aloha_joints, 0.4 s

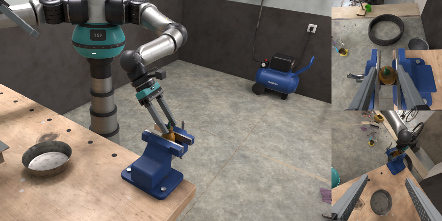R joints 76 63 -37 98 -60 90 -61, 405 -179 399, 20 74 -64, 92 7 38, 80. L joints 84 27 -90 74 -133 91 98, 587 218 157, 41 48 -78, 76 -65 0, 42. Torso joints 322. Camera 1312 51 647, -84 18 -50, 18 98 6
[1.467, 0.468, -1.572, 1.285, -2.320, 1.589, 1.705, 0.53, 1.327, 1.095, -0.649, 1.707, -1.045, 1.566, -1.058, 1.00, 0.322]

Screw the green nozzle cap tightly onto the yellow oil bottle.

[1.459, 0.237, -1.551, 0.878, -2.303, 1.702, 1.846, 0.53, 1.327, 1.094, -0.649, 1.709, -1.044, 1.566, -1.056, 1.00, 0.322]
